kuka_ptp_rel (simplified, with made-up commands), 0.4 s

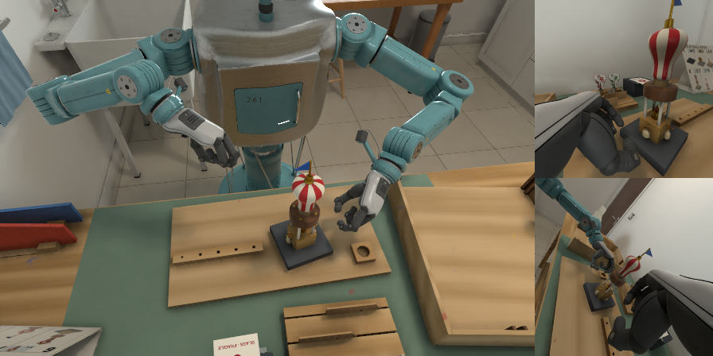R joints 94 65 -56 131 86 -61 19, 482 -152 183, 17 20 -97, 63 73 26, 13, tips 17 27 106, 17 67 108, 6 44 74. L joints 78 53 -69 112 64 -33 63, 579 85 70, -1 -71 -71, -97 17 -15, 13, tips 18 -27 107, 17 -67 108, 7 -44 74. Torso joints 159. Base. Camera 942 -124 668, -64 10 -76, 16 99 -1

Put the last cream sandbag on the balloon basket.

R: GRIP(13.8)
L: PTP_REL {A1 6.87, A2 2.14, A3 -0.73, A4 -3.13, A5 21.02, A6 -6.80, A7 -28.89}
